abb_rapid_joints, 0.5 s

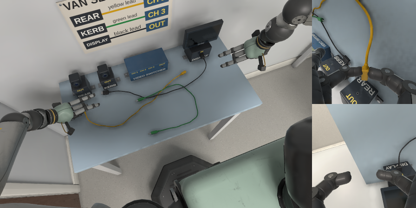R joints 117 64 -120 124 -74 -7 71, 487 -335 153, 25 -6 -97, 22 98 0, 41, tips 0 -30 128, 23 100 131, 0 28 131, -23 102 130. L joints 81 71 -109 81 -35 37 27, 559 387 38, 26 -64 -72, -2 74 -67, 6, tips 0 15 128, 23 -76 145, 0 -9 130, -23 -84 143. Torso joints 720. Base. Camera 138 181 824, 39 -12 -91, -35 -94 -3
T_ROB_R: MoveAbsJ [117.4,63.9,-119.7,124.1,-74.3,-7.3,70.5], vmax, fine, tool0;
T_ROB_R: g_MoveTo 40.6;
T_ROB_R: Set_thumb [0.0,-30.3,128.5];
T_ROB_R: Set_index [23.0,100.3,131.3];
T_ROB_R: Set_middle [0.0,28.0,130.6];
T_ROB_R: Set_ring [-23.0,102.3,129.6];
T_ROB_L: MoveAbsJ [81.3,71.0,-108.8,80.9,-34.9,36.9,27.4], vmax, fine, tool0;
T_ROB_L: g_MoveTo 6.2;
T_ROB_L: Set_thumb [0.0,14.9,127.9];
T_ROB_L: Set_index [23.0,-76.5,145.3];
T_ROB_L: Set_middle [0.0,-9.0,130.4];
T_ROB_L: Set_ring [-23.0,-84.2,143.0];
Set_torso [719.8];
Set_base [0.0,0.0,0.0];

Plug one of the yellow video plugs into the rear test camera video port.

T_ROB_R: Set_thumb [0.0,-30.2,128.5];
T_ROB_R: Set_index [23.0,103.4,129.1];
T_ROB_R: Set_middle [0.0,27.6,130.5];
T_ROB_R: Set_ring [-23.0,101.7,130.2];
T_ROB_L: MoveAbsJ [81.3,70.9,-108.7,81.2,-34.8,36.6,27.5], vmax, fine, tool0;
T_ROB_L: g_MoveTo 0.0;
T_ROB_L: Set_thumb [0.0,8.1,124.0];
T_ROB_L: Set_index [23.0,-76.4,145.9];
T_ROB_L: Set_middle [0.0,4.0,122.5];
T_ROB_L: Set_ring [-23.0,-87.2,141.0];
Set_base [-0.1,-0.1,0.0];
